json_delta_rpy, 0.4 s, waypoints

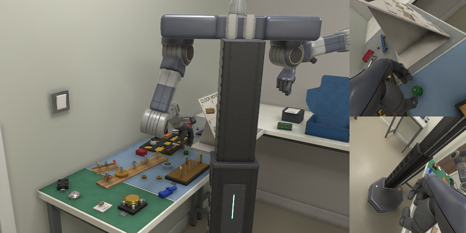R 346 -327 300, 0 0 -100, -88 47 0, 8, tips 17 31 107, 18 63 108, 6 43 74, -10 41 66, -22 39 60. L 300 161 49, 0 0 -100, -84 54 0, 37, tips 15 -21 124, 24 -73 125, 7 -73 125, -10 -40 66, -21 -39 60. Base. Camera -1199 204 666, 95 1 -30, 2 -100 2

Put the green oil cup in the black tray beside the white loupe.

{"right": {"position": {"x": 0.3, "y": 0.1, "z": 0.0}, "thumb": {"thumb_x": 0.0, "thumb_y": -0.2, "thumb_z": 0.1}, "index": {"index_x": -0.4, "index_y": -0.2, "index_z": -0.1}, "middle": {"middle_x": 0.0, "middle_y": 0.1, "middle_z": 0.1}, "ring": {"ring_x": 0.0, "ring_y": 0.0, "ring_z": 0.1}, "little": {"little_x": 0.2, "little_y": 0.0, "little_z": 0.1}}, "left": {"position": {"x": 0.1, "y": -2.1, "z": -31.0}, "thumb": {"thumb_x": 0.1, "thumb_y": -0.2, "thumb_z": 0.2}, "index": {"index_x": 0.0, "index_y": 0.3, "index_z": 0.0}, "middle": {"middle_x": 0.0, "middle_y": 0.1, "middle_z": 0.0}, "ring": {"ring_x": 0.0, "ring_y": 0.1, "ring_z": 0.0}, "little": {"little_x": 0.6, "little_y": -0.1, "little_z": -0.8}}}
